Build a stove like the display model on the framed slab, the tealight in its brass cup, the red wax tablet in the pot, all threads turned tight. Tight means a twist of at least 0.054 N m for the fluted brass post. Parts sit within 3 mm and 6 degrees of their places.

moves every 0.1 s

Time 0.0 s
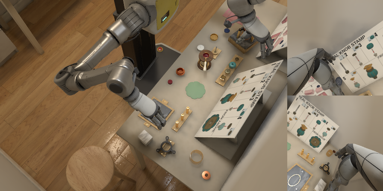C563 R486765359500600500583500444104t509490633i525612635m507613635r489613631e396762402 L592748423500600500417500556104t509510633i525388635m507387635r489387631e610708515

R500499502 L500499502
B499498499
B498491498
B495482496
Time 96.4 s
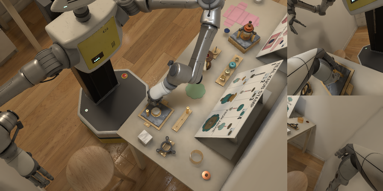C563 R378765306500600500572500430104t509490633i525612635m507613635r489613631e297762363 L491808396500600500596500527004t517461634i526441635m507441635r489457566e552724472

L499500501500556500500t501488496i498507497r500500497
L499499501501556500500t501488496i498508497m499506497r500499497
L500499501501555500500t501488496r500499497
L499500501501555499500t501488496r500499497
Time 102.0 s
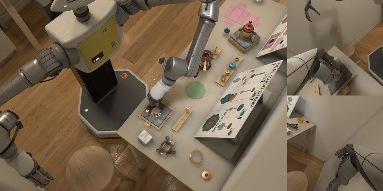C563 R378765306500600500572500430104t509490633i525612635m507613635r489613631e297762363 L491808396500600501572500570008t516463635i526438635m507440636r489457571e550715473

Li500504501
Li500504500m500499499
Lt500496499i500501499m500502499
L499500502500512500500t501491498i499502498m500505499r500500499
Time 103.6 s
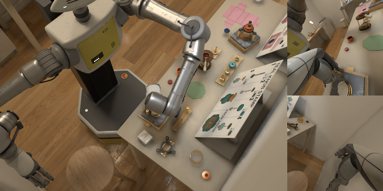C563 R378765306500600500572500430104t509490633i525612635m507613635r489613631e297762363 L491808396499600500503500400003t517460634i525441635m507441635r489454560e534730436

L500500502500556499500t500482493i499507497e476483479
L500500501500555499500t500481493
L500500502500555499500t500482493
L500500502500556499500t500482493
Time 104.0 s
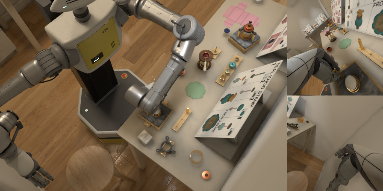C563 R378765306500600500572500430104t509490633i525612635m507613635r489613631e297762363 L491808396499600500430499429003t517460634i526442635m507441635r489454560e527722430

L500500502499556499500t500482493i498506498
L500500501499556499500t500482493
L501500501499556499500t500482493e501478511
L501500501500555499500t500482493
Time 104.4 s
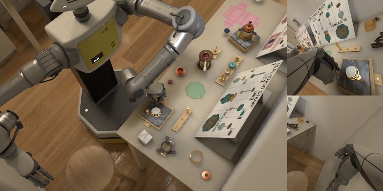C563 R378765306500600500572500430104t509490633i525612635m507613635r489613631e297762363 L491808396500600500400500503003t517460634i525442635m507441635r489454560e526714433

L501500501500555500500t500482493
L501500501500555500500t500482493
L501500501499555500500t499481493e523486539
L500500501499555500500t499481493
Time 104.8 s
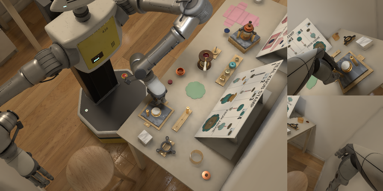C563 R378765306500600500572500430104t509490633i525612635m507613635r489613631e297762363 L491808396500600501426500567003t517461634i525442635m507441635r489454560e534707446

L500500501499555501500t499481493i499505498
L501500501499548501500t499490497i499503499m500504498e518491543
L501500501499535501500t500501500i499500500m500501500
L500500501500519500500i500499500m500499500
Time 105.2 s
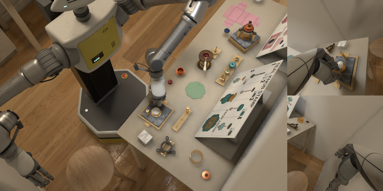C563 R378765306500600500572500430104t509490633i525612635m507613635r489613631e297762363 L491808396501600500487500599005t516462634i525441635m507441635r489454560e541703462

L501500501500505501500
L500500501500495501500t500500499i500499500m500499500
L500499502499489501500i500499500m500499500
L500499501499478500500t499504500i500494500m500494500
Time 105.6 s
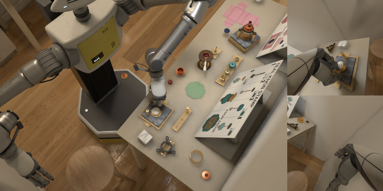C563 R378765306500600500572500430104t509490633i525612635m507613635r489613631e297762363 L491808396500600500478500598008t516463633i525439635m507439635r489454560e541704462

L500500501500461500500t499508501i500489500m500489500r500502505e488510466
L499500501500449500500m500491501r500501506
L499499501500444499500t500503500i500495500m500496500r500501507e474511449
L499499501501444499500t500499500r500501506
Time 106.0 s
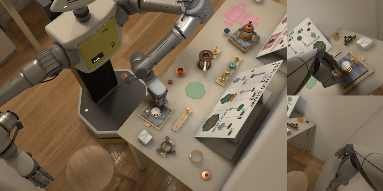C563 R378765306500600500572500430104t509490633i525612635m507613635r489613631e297762363 L491808396499600500419500558025t515470634i525429635m507430635r489455567e535708447

L499500501501444499500i500501500r500501505
L500501502501444499500r500501503e479517466
L500500501500444499500
L499499501500445499500
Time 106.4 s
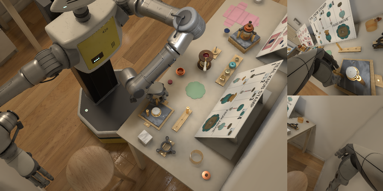C563 R378765306500600500572500430104t509490633i525612635m507613635r489613631e298762363 L491808396500600499402500481023t515469634i525430635m507430635r489457571e527715433

L499500501501445500500e490512485
L500500501501444500500e493508490
L500499500500444500500
L500500501500445501500
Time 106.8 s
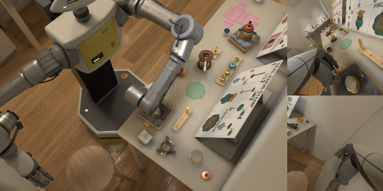C563 R378765306500600500572500430104t509490633i525612635m507613635r489613631e297762363 L491808396501600500446500416023t515469634i525430635m507430635r489457571e525720429

L501500501500445501500e514518507
L501500501500444500500
L500499501500444500500
L500500501500444501500
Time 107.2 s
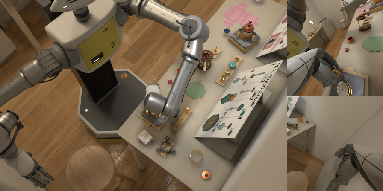C563 R378765306500600500572500430104t509490633i525612635m507613635r489613631e297762363 L491808396501600501523500403023t515469634i525430635m507430635r489457571e532727434

L500499501499444501500
L501499501499444501500
L501499502499444501500
L501499501499443501500t501496500i500503500m500503500
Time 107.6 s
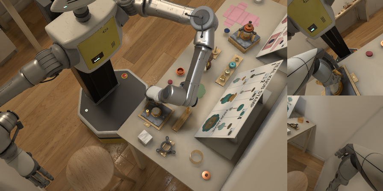C563 R378765306500600500572500430104t509490633i525612635m507613635r489613631e297762363 L491809396501600501586499450022t515469634i525430635m507430635r489457571e544730449

L500499501499443501500t501495500i500504500m500504500
L500499501499444501500t501495500i500504500
L500499501499444501500t501495500i500505500m500504500
L501499501498443501500t501496500i500505500m500504500
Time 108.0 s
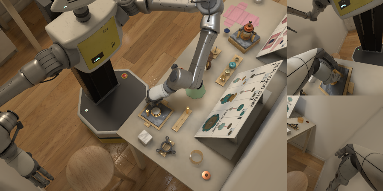C563 R378765306500600500572500430104t509490633i525612635m507613635r489613631e297762363 L491809396501600502596498528011t516463635i525436635m507435635r489457571e552727467

L500499501498443501500t501495500i500505500m500504500
L500497501498456501500t500501500i500505500m500504500
L500497501498478501500i500505500m500504501
L500498501i500501500m500505500
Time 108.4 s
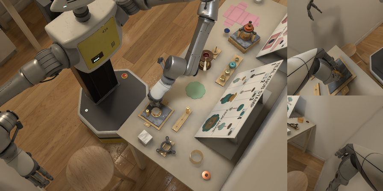C563 R378765306500600500572500430104t509490633i525612635m507613635r489613631e297762363 L491808396500600501571500571008t516463635i526441636m507439636r489457571e550713473

Lt501492498i500501499m500501499
Lt502483495i499504498m499503497r500500497
Lt503478492i498509496m499506495
L500499501500504500500t502479493i498510496m499508496r500500497
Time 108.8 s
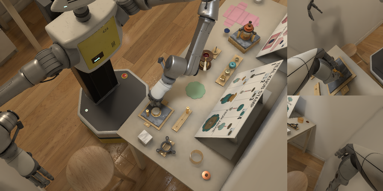C563 R378765306500600500572500430104t509490633i525612635m507613635r489613631e297762363 L491809396500600500570500571003t517459634i526440635m506440634r489457569e550713474

L499499500500523500500t502481493r500500497
L499499500500544500500t501482493i497510496r500500497
L500499500500555500500t501481493m500506497r500500497
L499499500500557500500t501482493r500499497
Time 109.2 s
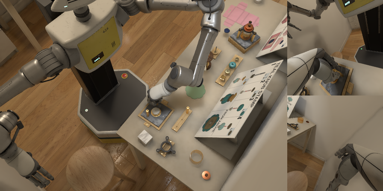C563 R378765306500600500572500430104t509490633i525612635m507613635r489613631e297762363 L491809396500600500597500526002t517459634i526441635m506441634r489457565e553727470

L499499500500557500500t501482493r500499497e486516454
L499499501500557500500t501482493r500499497
L499499501501557500500t501482493
L499499501501557499500t501482493r500499498
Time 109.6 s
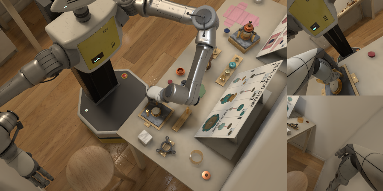C563 R378765306500600500572500430104t509490633i525612635m507613635r489613631e297762363 L491809396499600500579500438002t517459634i525441635m506441634r489455561e546733452

L499499502500558499500t501482493
L499499502500558499500t500482493i498511496r500498499e470492460
L499499502501557499500t500482493
L499499502500557499500t500482493
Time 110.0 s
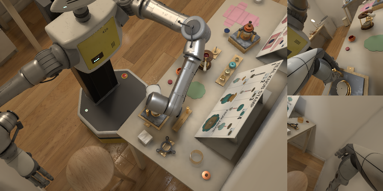C563 R378765306500600500572500430104t509490633i525612635m507613635r489613631e297762363 L491809396499600500507500400001t517459634i526441635m506442634r489453560e535730436

L500499502500558499500t500482494m500505498
L500498502500558498500t502481493i497509496m500505497e478480483
L501498502500557498500t502482493
L502498503500557499500t502482493i497510496m501503498
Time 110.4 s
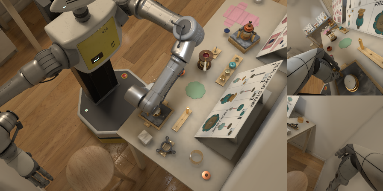C563 R378765306500600500572500430104t509490633i525612635m507613635r489613631e297762363 L490809396499600500431499428000t517457634i526439636m505445632r489453560e527723430

L502498502500558499500t502483493
L502498502500556499500t501483493e496477506
L502498502500548499500t502482493m500499500
L503498501500539499500t502482493i497513495
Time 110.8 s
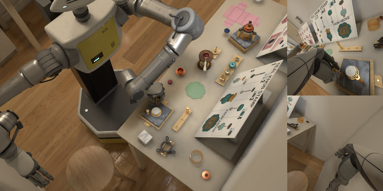C563 R378765306500600500572500430104t509490633i525612635m507613635r489613631e298762363 L490809396500600500400500493000t517457633i526438636m506448631r489453560e526715432

L503498501500530499500t502483493m500497501
L503498501500522500500t502483493m501496502
L502498500500513500500t502482493
Lt502483493
